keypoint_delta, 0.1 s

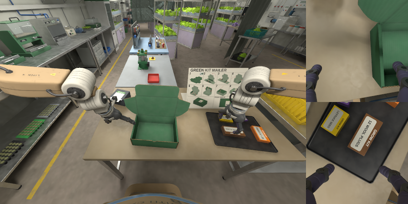R 411 483 319, 24 96 10, 33 2 -94, 83, tips 0 -50 146, 0 49 147. L -177 467 320, 11 96 27, 99 -8 -10, 126, tips 0 74 146, 0 -74 147. Base. Head 0 44. Camera 596, 0 70 72, 100 0 0

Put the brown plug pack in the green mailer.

R527502509524500490490499490t500500500i500500500 L500500500t500500500i500500500 B500500500 E499500
